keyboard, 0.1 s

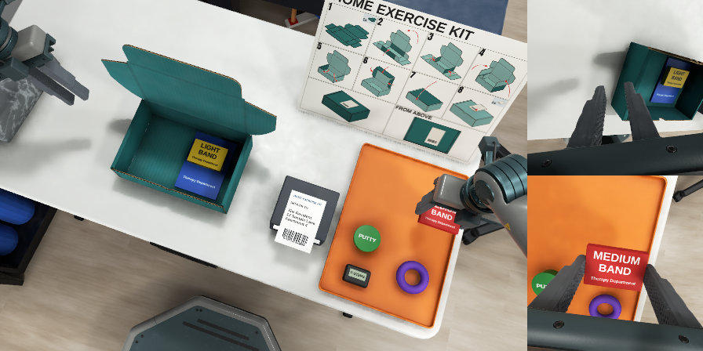R 361 930 174, 0 100 0, 94 0 -33, 79. L -381 866 409, 40 91 -14, 92 -38 13, 26. Base. Camera 1767, 0 96 27, 100 0 0

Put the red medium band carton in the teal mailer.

R> a16 r12 w3 x14
